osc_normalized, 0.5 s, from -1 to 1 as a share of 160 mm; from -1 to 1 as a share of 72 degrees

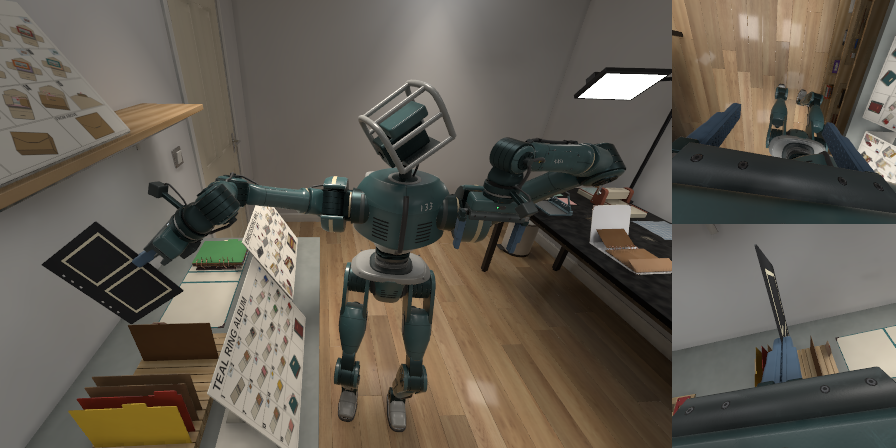R 490 -548 1282, 13 -80 -58, -99 -16 0, 0. L 313 163 1269, 0 0 -100, 0 -100 0, 110. Base. Camera 929 -114 1649, -86 -9 -50, -12 99 2

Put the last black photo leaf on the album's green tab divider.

[0.000, 0.000, 0.000, 0.000, 0.000, 0.000, 1.00, 0.000, 0.000, 0.000, 0.000, 0.000, 0.000, -1.00, -0.095, -0.032, -0.025]
